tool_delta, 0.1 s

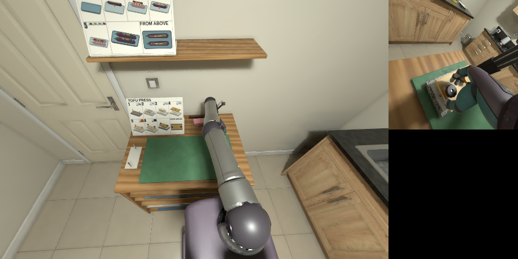R 184 814 642, 0 100 0, 58 0 -81, 46, tips 14 16 124, 24 77 126, 6 77 125, -10 41 62, -21 40 56. Base. Camera 934, 0 77 63, 100 0 0

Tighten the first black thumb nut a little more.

R500500499500500500499t501501500i500500500m500500500r500500502l500500501 B500500500
